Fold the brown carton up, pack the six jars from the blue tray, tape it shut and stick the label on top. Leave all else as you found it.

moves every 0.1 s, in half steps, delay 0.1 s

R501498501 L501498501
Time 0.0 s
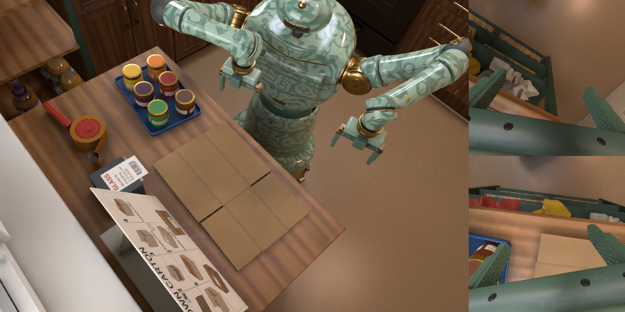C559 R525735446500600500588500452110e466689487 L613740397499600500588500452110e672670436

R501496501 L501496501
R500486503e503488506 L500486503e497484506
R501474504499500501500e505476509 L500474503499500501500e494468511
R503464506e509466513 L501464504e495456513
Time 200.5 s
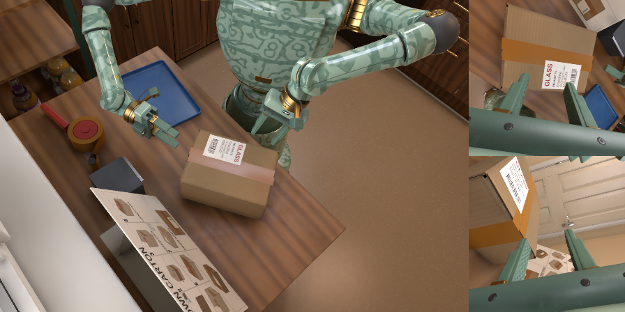C559 R480723392583508445505400493050e420676479 L538704384465592484410471532050e624632412

hold
hold
hold
hold
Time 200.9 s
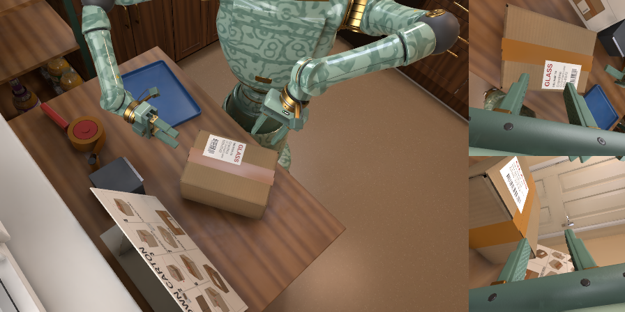C559 R480723392583508445505400493050e420676479 L538704384465592484410471532050e624632412

hold
hold
hold
hold
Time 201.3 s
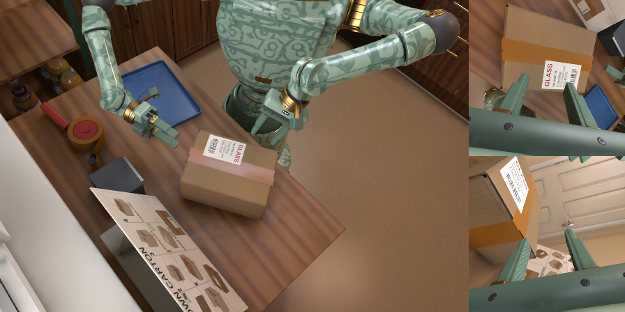C559 R480723392583508445505400493050e420676479 L537704384465592484410471532050e624632412

done
